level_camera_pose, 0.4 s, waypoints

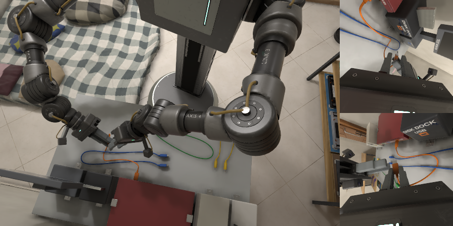R -230 762 166, 72 54 -43, -67 70 -24, 15. L -197 744 150, -66 71 -24, -67 -70 -24, 25. Base. Camera 885, 0 94 35, 100 0 0
R442690291572554457433570476015 L451686287434571476433430476025 B500500500

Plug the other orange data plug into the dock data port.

R442694290556563446419557482000 L466682284464587467436451440025
